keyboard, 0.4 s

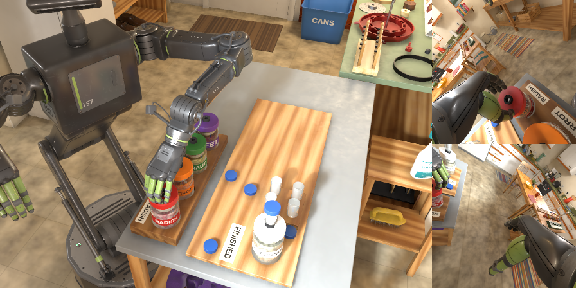R -446 710 610, 0 100 0, 66 0 -76, 96, tips 15 -12 123, 21 106 124, 4 106 125, -13 107 122, -28 104 102. L -144 833 734, 0 100 -2, 54 1 84, 52, tips 15 -14 125, 21 -80 126, 4 -82 125, -12 -83 121, -27 -82 111. Base. Camera 991, 0 68 74, 100 0 0

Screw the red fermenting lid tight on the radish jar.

L> q33 z4 little 0 1 0
